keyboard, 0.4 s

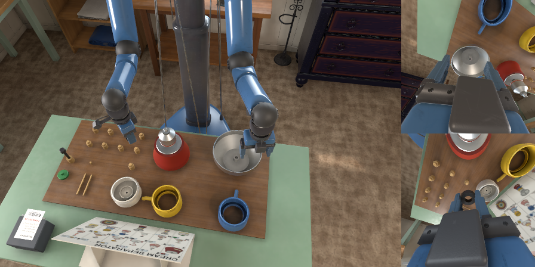R -313 944 609, -1 100 0, 54 0 -84, 32. L 158 907 505, 0 100 0, -100 0 -7, 83. Base. Camera 1197, -3 84 55, 100 4 0

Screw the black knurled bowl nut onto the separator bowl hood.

R> d35 r3 w13 q16 x32
